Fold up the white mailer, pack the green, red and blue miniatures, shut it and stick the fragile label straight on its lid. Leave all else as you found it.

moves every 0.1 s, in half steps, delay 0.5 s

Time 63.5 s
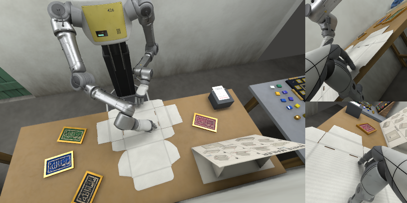C557 R488716343500599517600499502076t508487632i516613634m507547580r490543571e398657388 L473720388489590457523544587025t515478622i517421624m506453580r489456571e497697516

Rt501507502 L507456473t501496500e515504459
Rt501507502 L507460466t501495500e516502453
R494518505t501508502i501499500 L509466460t501493500e520500448
Ri501497501 L511470456t501491500e519500445
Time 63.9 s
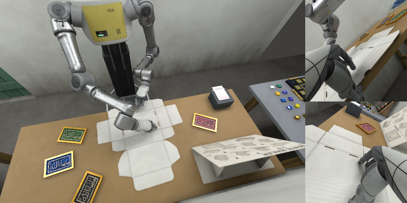C557 R488716343500599517600500502077t508487632i516613634m507547580r490543571e398657388 L474716384489590458523544587027t515480622i517421624m506453580r489456571e498698510

Rt501508503i502495502 L511478454t502489499e518500447
Rt501509503i502493503 L510492451t502489499
Ri502491503 L510502451t502489498
Ri502490503 L512510452t502488498
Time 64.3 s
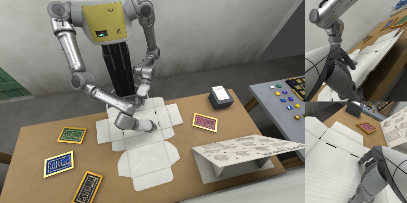C557 R488715342498599516600501503076t508487632i516613634m507547580r490543571e399656388 L475707378489590458523544587031t514484623i517421624m506453580r489456571e500698503

Rt501509503i502490503 L511518456t502488498
Ri502490503 L509528463
Rt502510503i502490503 L502516484504502498500
L491490516516508494500t501497500
